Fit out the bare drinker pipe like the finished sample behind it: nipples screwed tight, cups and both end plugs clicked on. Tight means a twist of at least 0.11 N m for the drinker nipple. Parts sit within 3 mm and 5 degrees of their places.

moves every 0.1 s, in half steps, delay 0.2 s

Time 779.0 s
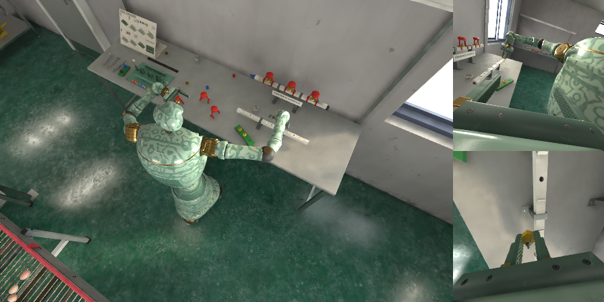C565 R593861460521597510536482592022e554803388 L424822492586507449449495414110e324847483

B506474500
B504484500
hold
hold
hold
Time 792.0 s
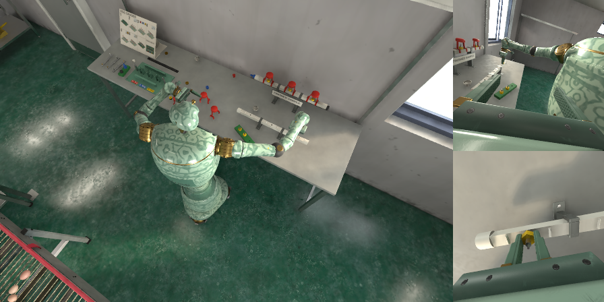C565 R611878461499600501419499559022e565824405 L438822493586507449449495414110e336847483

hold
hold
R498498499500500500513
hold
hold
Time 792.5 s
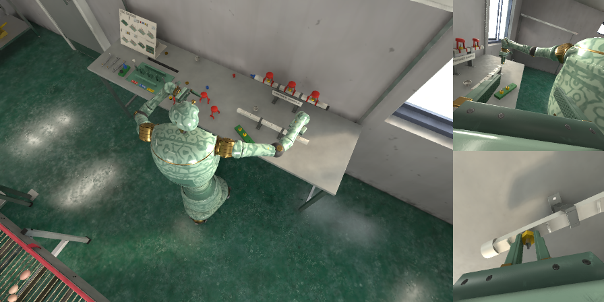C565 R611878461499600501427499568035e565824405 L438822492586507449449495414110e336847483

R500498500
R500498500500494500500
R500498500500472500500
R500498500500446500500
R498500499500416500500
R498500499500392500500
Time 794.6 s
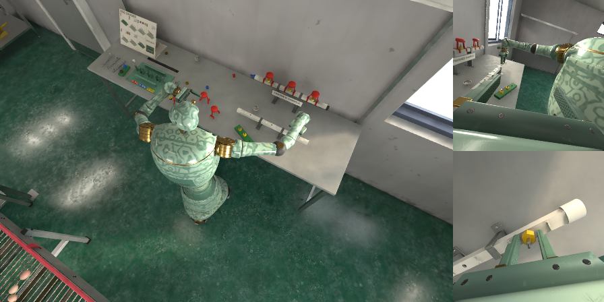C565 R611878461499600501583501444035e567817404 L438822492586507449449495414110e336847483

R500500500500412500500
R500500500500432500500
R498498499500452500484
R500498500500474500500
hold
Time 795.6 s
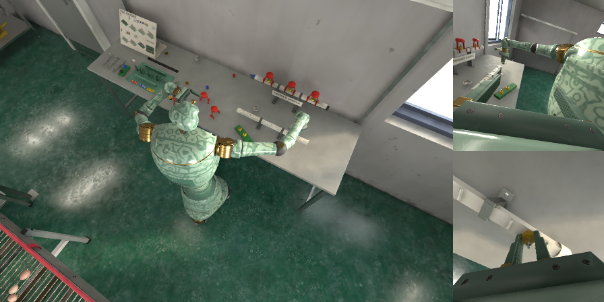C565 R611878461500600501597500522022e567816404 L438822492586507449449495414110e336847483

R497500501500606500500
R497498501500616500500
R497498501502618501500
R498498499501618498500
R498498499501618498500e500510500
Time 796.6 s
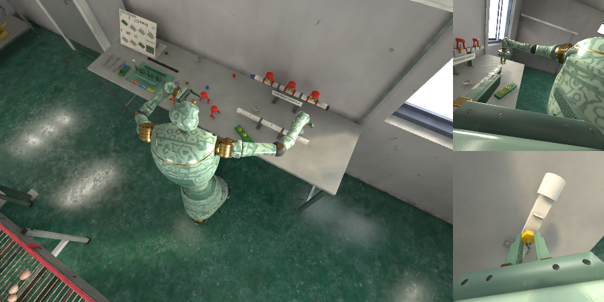C565 R611878461500600501490501400022e566819404 L438822493586507449449495414110e336847483

R498498499500618500500
R498498499500618500500
R498498499501618498500
R498498499501618498500
R498498499501618498500e497516501
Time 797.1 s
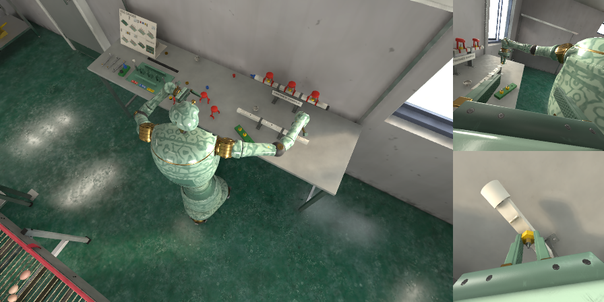C565 R611878461499600501404500471022e566821404 L438822493586507449449495414110e336847483

R498498499501608498500
R498498499501596498500
R498498499501574498500
R498498499501554498500
R498498499500530500500
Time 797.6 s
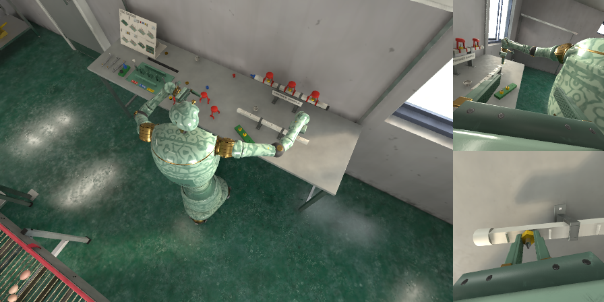C565 R611878461499600501419499558022e565824405 L438822493586507449449495414110e336848483

hold
hold
R498498499500498500513
hold
R498498499500500500500
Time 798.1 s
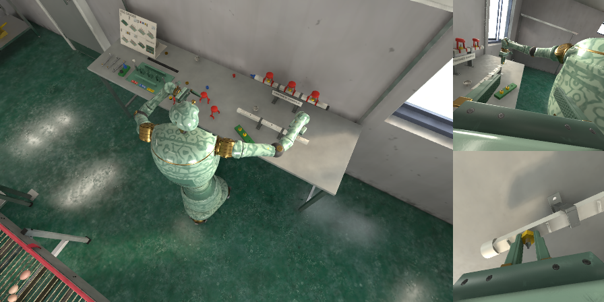C565 R611878461499600501427499568022e565825405 L438822492586507449449495414110e336848483

hold
R501498498500496500500
R498498499500472500500
R498500499500446500500
R500500500500416500500
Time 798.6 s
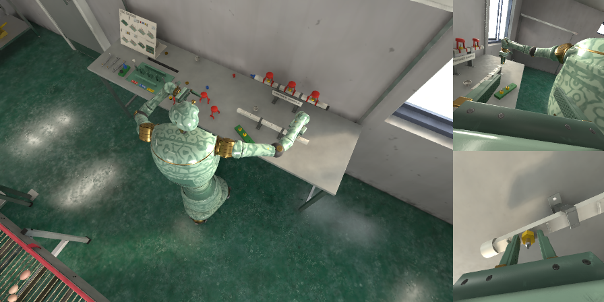C565 R611878461499600501422499562035e565824405 L438822492586507449449495414110e336848483

R500498500500392500500
R500498500499382502500
R500498500500380500500
R498500499500382500500
R498500499500382500500
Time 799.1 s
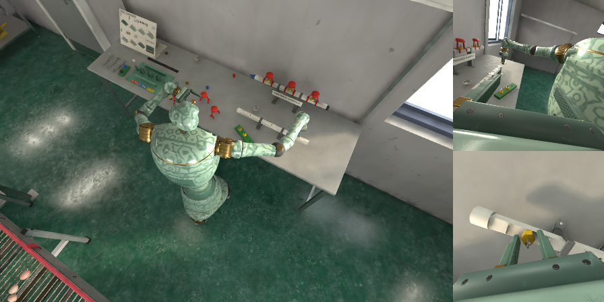C565 R611878461500600501404500474035e566822404 L438822492586507449449495414110e336848483

R501498498499380502500
R501498498500380500500
R500500500500380500500
R498500499500382500500
R498498499500380500500
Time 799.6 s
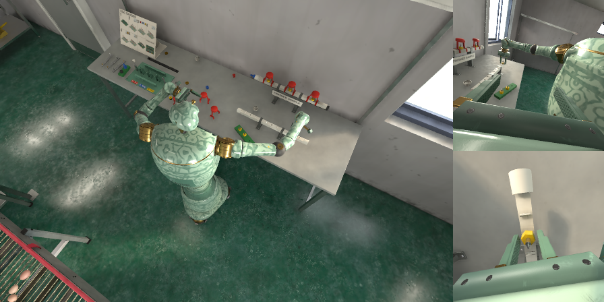C565 R611878461500600501478501402035e566819404 L438822492586507449449495414110e336848483

R500498500500380500500
R500500500500380500500
R500500500499382502500
R501498498500380500500
R500498500500382500500
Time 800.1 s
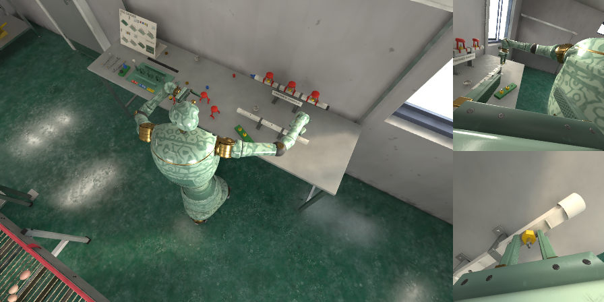C565 R611878461499600501576501436035e566818404 L438822492586507449449495414110e336848483

R498498499500394500500
R498498499500410500500
R499500497500432500500
R500500500500452500484
R500500500500474500500
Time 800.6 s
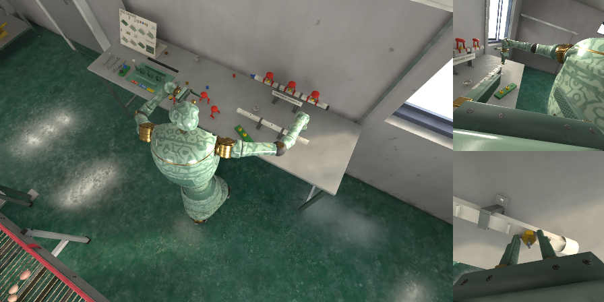C565 R611878461500600501598500518035e567817403 L438822492586507449449495414110e336848483

hold
hold
hold
hold
R498498499500504500500
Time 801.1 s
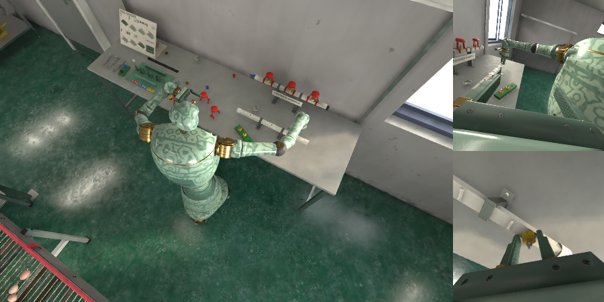C565 R611878461500600501596500529022e567817403 L438822493586507449449495414110e336848483

R498498499500526500500
R498498499500552500500
R498498499500582500500
R498498499500604500500
R498498499500612500500
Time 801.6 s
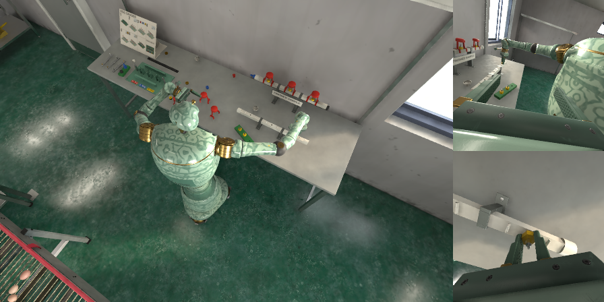C565 R611878461500600501600500495022e567817404 L438822492586507449449495414110e336848483

R498498499500614500500
R498498499501616498500
R498498499501616498500
R498498499500614500500
R498498499500614500500
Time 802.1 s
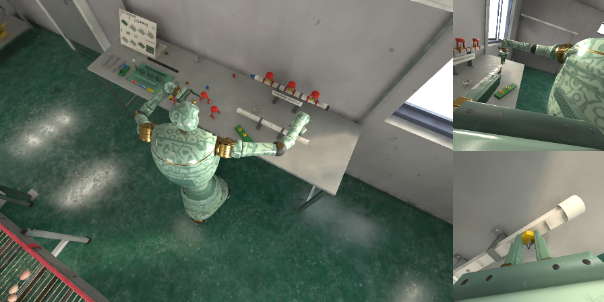C565 R611879461500600501546501411022e566818404 L438822492586507449449495414110e336848483

R498498499501614498500
R498498499501616498500
R498498499500616500500e496514502
R498498499500614500500
R498498499501616498500
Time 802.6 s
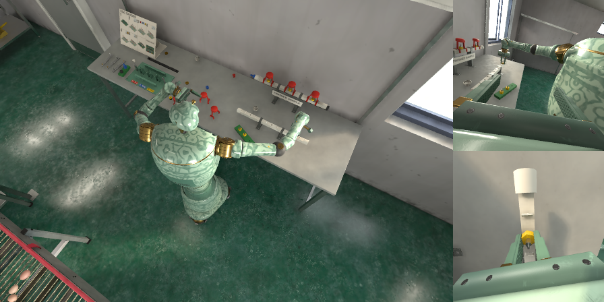C565 R611879461500600501446500416022e566820404 L438822493586507449449495414110e336847483

R498498499501614498500
R498498499501614498500
R498498499501614498500
R498498499500604500500
R498498499500590500500
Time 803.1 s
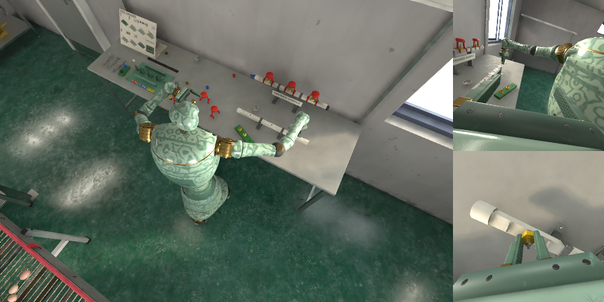C565 R611879461500600501400500504022e566823404 L438822493586507449449495414110e336847483

R498498499501574498500
R498498499501560498500
R498498499500546500500
R498498499500532500505
R500498500500520500500
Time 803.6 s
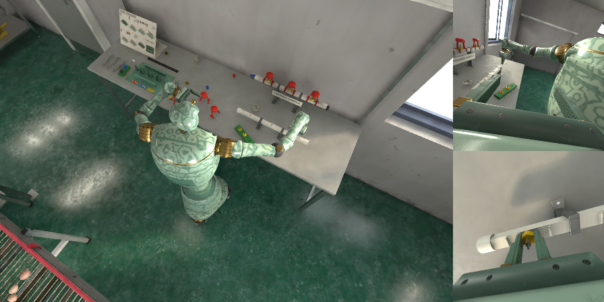C565 R611879461499600500421499561024e565824405 L438822492586507449449495414110e336847483

hold
hold
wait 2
R500498500501504498512
hold
hold
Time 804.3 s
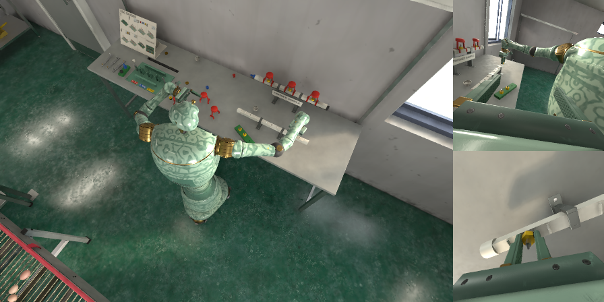C565 R611879461499600500426499567024e565824405 L438822492586507449449495414110e336847483

hold
R498488499
R498466499
R500448500
R500440500
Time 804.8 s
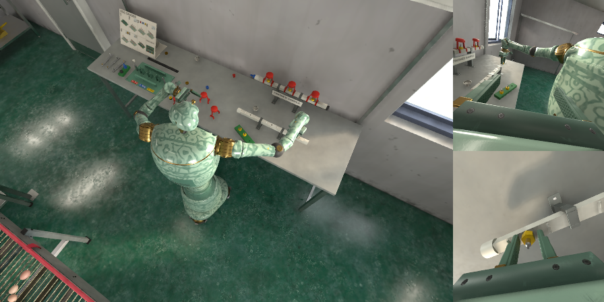C565 R611876461500600501427499568036e565823404 L438822492586507449449495414110e336847483

R498446499
R498462499
R501480498
R501490498
hold
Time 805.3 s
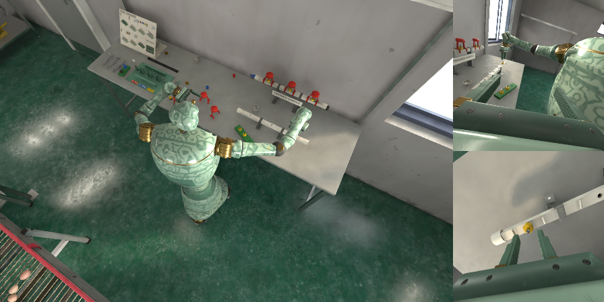C565 R611865461500600501427499568036e566818404 L438822492586507449449495414110e336847483

hold
hold
R489482524506472487509
R477460550509442472500
R468444568509422461500
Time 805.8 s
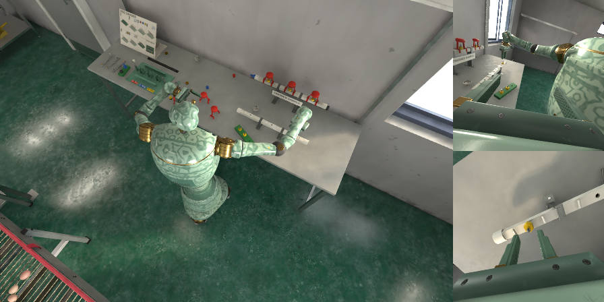C565 R610862464506600504418503558045e566818403 L438822492586507449449495414110e336847483

R462438573506412454500
R453446569501404455500
R440460559493402460500
R425480542483400467500
R410498528475400472500
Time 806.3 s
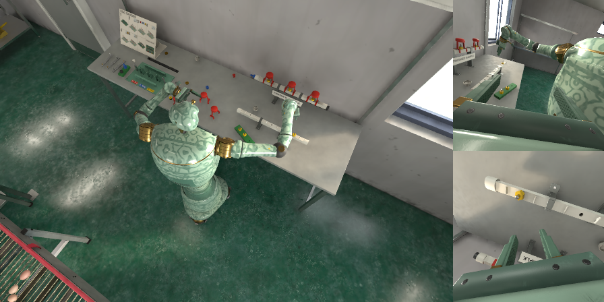C565 R599849480533592520407535489045e567814400 L438822492586507449449495414110e336847483

R404508516472400477500
R400514511471398479500
R398516510470396476500
R397518507470398476500
R397522505471402479500
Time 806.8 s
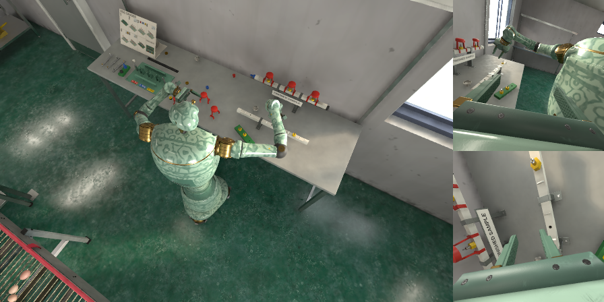C565 R574851485532590529467539414045e567814399 L438822492586507449449495414110e336847483

R398530496470406483500
R399544480467414493500
R398556467462420499500
R398564455461424505500
R400568452463428509500
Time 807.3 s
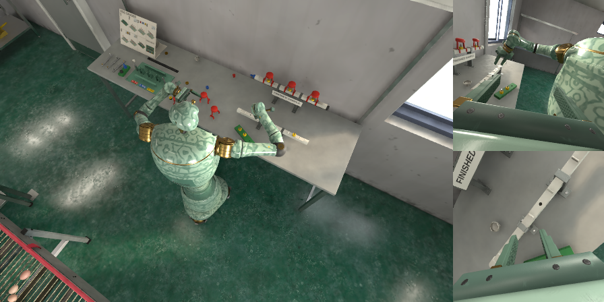C565 R547861482520595524548512413045e566818403 L438822492586507449449495414110e336847483

R406566451467434514500
R415558454471442515500
R438540467478456512500
R463524480487474508500
R482512491494488506500
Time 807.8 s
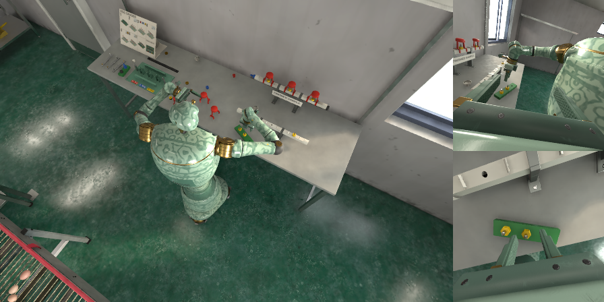C565 R524877471502600502588500453045e565825410 L438822492586507449449495414110e336847483

R492506495498494503500
hold
hold
hold
R500520500500500500500
R498542499498498499500
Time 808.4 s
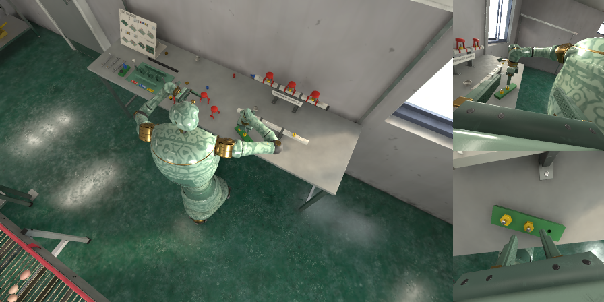C565 R522878470500600501590501457045e564826410 L438822492586507449449495414110e336847483

R498554499
R500550500500498500500
R501540498
R499528497
R500514500
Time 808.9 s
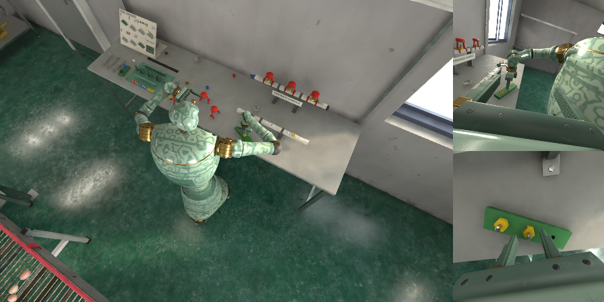C565 R522890470500600500591500458045e563830410 L438822493586507449449495414110e336847483

R500506500500500500475
R500502500
R498502499
hold
hold
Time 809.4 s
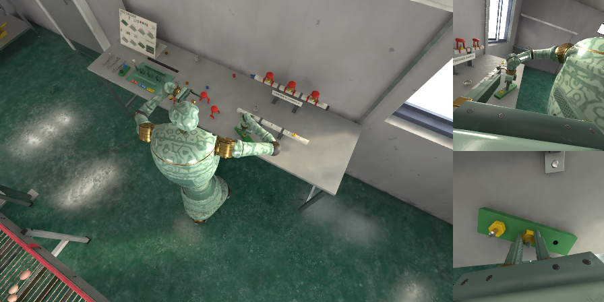C565 R522893470500600500591500458022e563831410 L438822492586507449449495414110e336847483

R498482499500500500496
R500460500
R506440502500492500500
R517432504500482500500
R537428510500458500500
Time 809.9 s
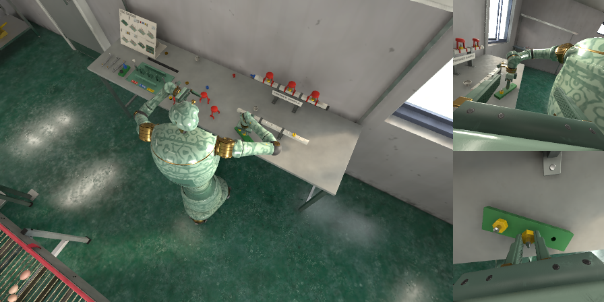C565 R522886470500600500592500460022e563828410 L438822492586507449449495414110e336847483

R558430516500434500500
R580438521499414502500
R592448524500400500500
R595460526500392500500
R594472525499392497500
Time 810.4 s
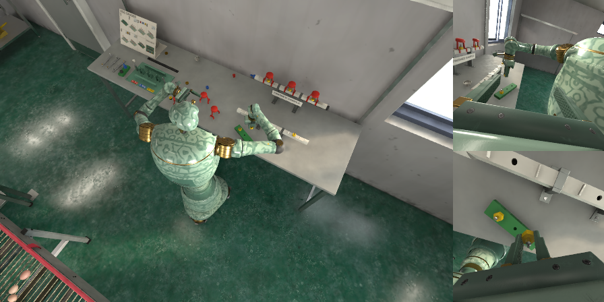C565 R539868475499600500598501522022e566817407 L438822492586507449449495414110e336847483

R595484526501390498500
R595494526501390498500
R589504524500398500500
R578512522499408497500
R558512516501432498500
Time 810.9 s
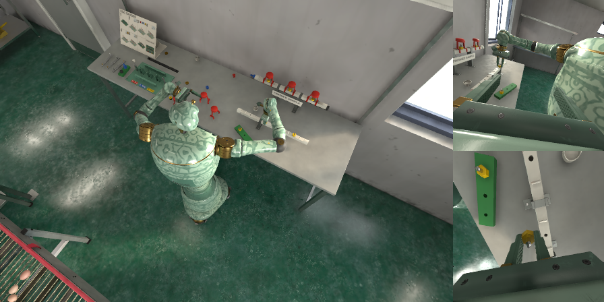C565 R563865481498600500538500593022e567813409 L438822492586507449449495414110e336847483

R535508508501458498500
R517504504501478498500
R506502502499490497500
R502500501
R500500500500498500500
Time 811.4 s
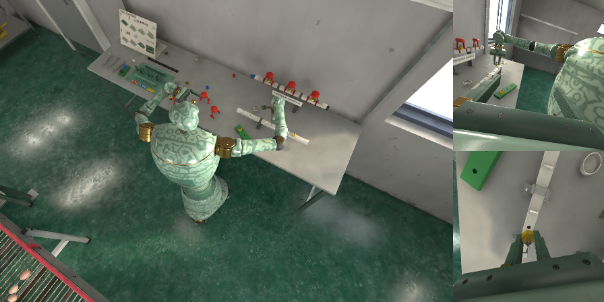C565 R573867484500600501502499600022e566813411 L438822492586507449449495414110e336847483

hold
hold
hold
R500518500
R501536498
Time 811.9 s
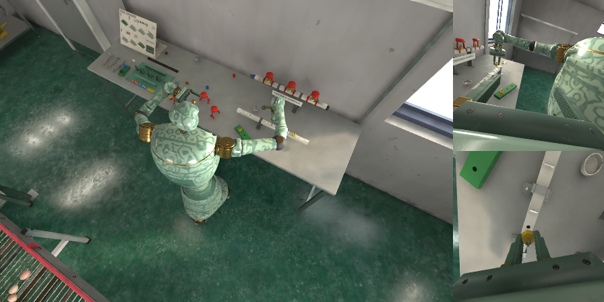C565 R573867484500600501501499600022e566813411 L438822492586507449449495414110e336847483

R501540498500502500500
R501530498
R500522500
R498516499
R498512499
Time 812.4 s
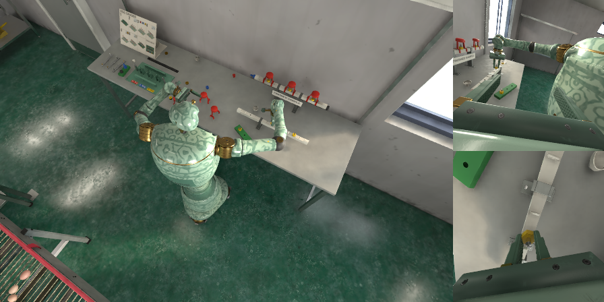C565 R573875484500600500502500600022e566816411 L438822492586507449449495414110e336847483

R500508500
R500504500
hold
hold
R498502499500524500500
R498502499500552500500
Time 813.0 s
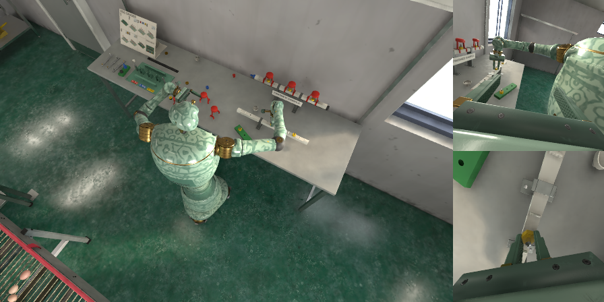C565 R573877484500600501502499600022e566817411 L438822492586507449449495414110e336847483

R498502499500582500500
R498502499500602500500
R498502499500610500500
R498502499500612500500
R498502499500614500500
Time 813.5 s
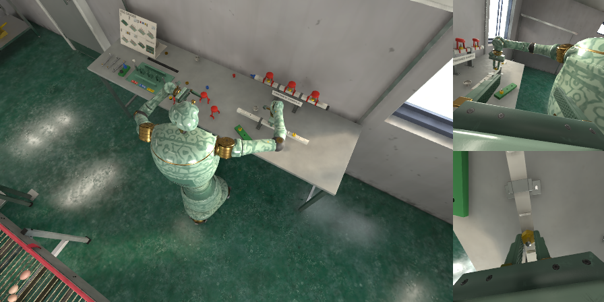C565 R573877484500600500561500579022e566818411 L438822492586507449449495414110e336847483

R498502499501614498500
R500502500501614498500
R500502500501614498500
R500502500501614498500
R500502500501614498500
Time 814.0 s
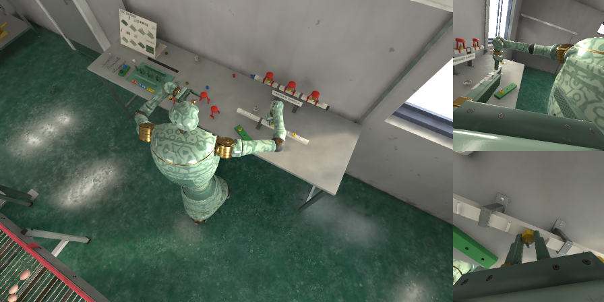C565 R573877484500600500599500489022e565820411 L438822492586507449449495414110e336847483

R500502500501614498500
R502502501501614498500
R502502501501614498500
R502502501501614498500
R502502501501614498500
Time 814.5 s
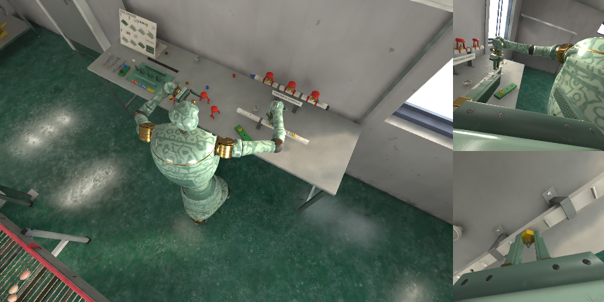C565 R572877484499600500532501405022e565823411 L438822492586507449449495414110e336847483

R503502499501614498500
R503502499501614498500
R503502499501612498500
R503502499501604498500
R503502499501592498500
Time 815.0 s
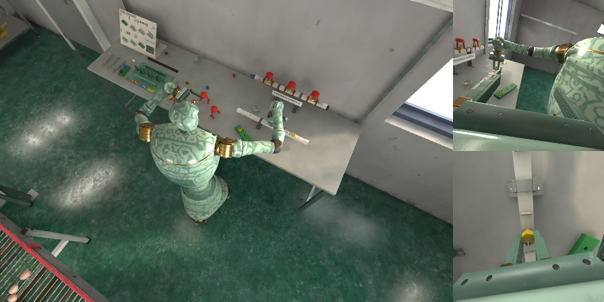C565 R572877484499600501444500417022e564826411 L438822493586507449449495414110e336847483

R501502498501572498500
R501502498501552498500
R501502498499530497500
hold
hold
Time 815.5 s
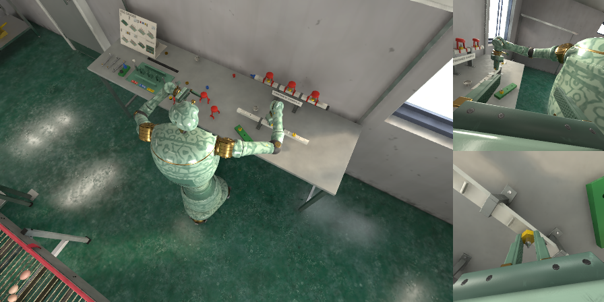C565 R573877484500600501405500469022e563829412 L438822493586507449449495414110e336847483

R501502498500500500513
hold
hold
hold
R500498500500496500500
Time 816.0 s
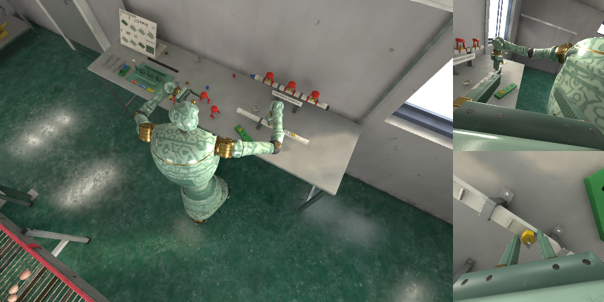C565 R573878484499600501404500471035e563829412 L438822492586507449449495414110e336847483

R498496499500476500500
R498494499500448500500
R498494499500418500500
R498498499500398500500
R500500500500390500500
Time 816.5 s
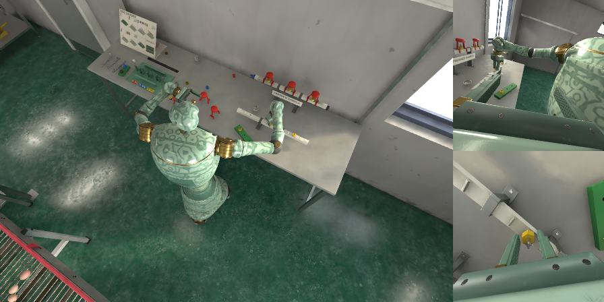C565 R573877484500600501415500447035e564827411 L438822492586507449449495414110e336847483

R500500500500386500500
R498500499500386500500
R499498497500386500500
R501498498500386500500
R500498500500386500500
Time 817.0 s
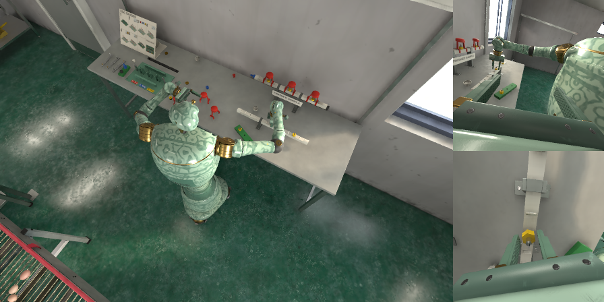C565 R572877484500600501500501400035e565823411 L438822492586507449449495414110e336847483

R500500500500388500500
R500498500500388500500
R501498498500388500500
R499498497500386500500
R499500497500386500500
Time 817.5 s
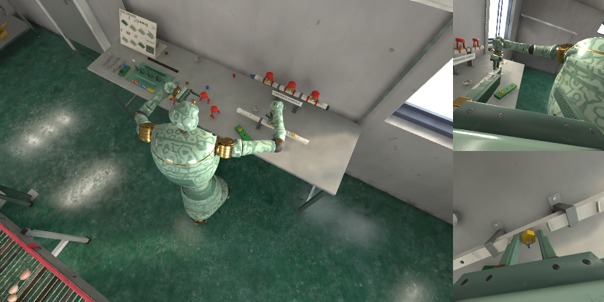C565 R573877484499600501591501458035e565820411 L438822492586507449449495414110e336847483

R500500500498386499500
R500498500498386499500
R500498500499386502500
R501500498499386502500
R500500500500388500500
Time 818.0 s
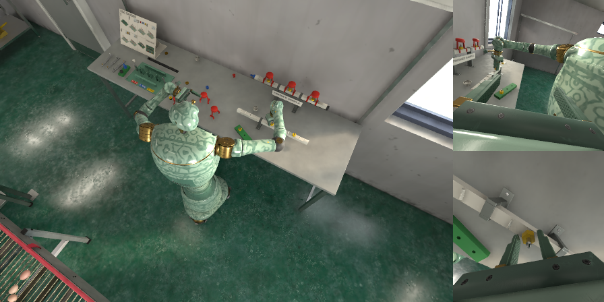C565 R573877484500600500582500558035e566817411 L438822493586507449449495414110e336847483

R498500499500388500500
R500498500500388500500
R501498498499386502500
R501498498499388502500
R501500498500400500500
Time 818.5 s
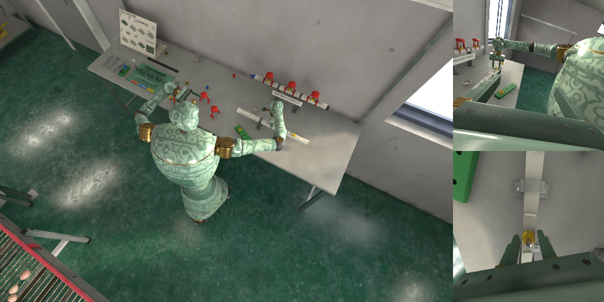C565 R573877484500600501503499600035e566816412 L438822492586507449449495414110e336847483

R500500500500416500500
R498498499500434500500
R500498500500454500484
R500498500500476500500
R501500498498492499500
